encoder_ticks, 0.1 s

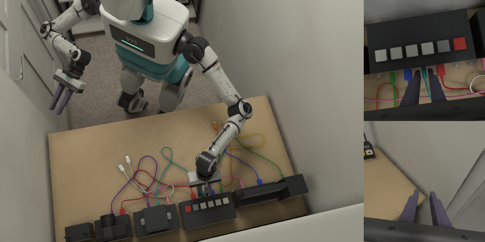R joints 29 44 -49 141 -1 -93 64, 488 -202 949, 86 -7 -50, -8 -100 0, 28. L joints 30 61 -16 92 52 -96 47, 489 526 872, 22 19 -96, 65 -76 0, 20. Torso joints 342. Base. Camera 766 485 2255, -35 -13 -93, -47 88 5
2375,2552,1496,3656,2034,991,2777,28,2389,2740,1869,3094,2635,957,2586,20,342,0,0,2048

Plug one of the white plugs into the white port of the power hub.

2375,2553,1496,3656,2034,991,2777,28,2407,2750,1877,3117,2651,923,2590,20,342,0,0,2048
